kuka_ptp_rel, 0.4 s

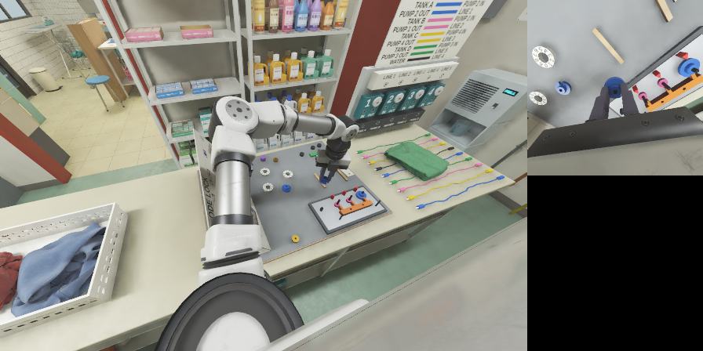R joints 9 110 110 89 68 72 -61, 601 -432 108, 0 0 -100, -50 -87 0, 21. Torso joints 639. Base. Camera 244 -28 630, 64 -24 -73, -36 -93 0

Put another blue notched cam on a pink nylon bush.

PTP_REL {A1 2.71, A2 -0.96, A3 -3.17, A4 8.00, A5 3.66, A6 0.30, A7 -7.21}
GRIP(11.0)
SET_torso({t1 -1.2})
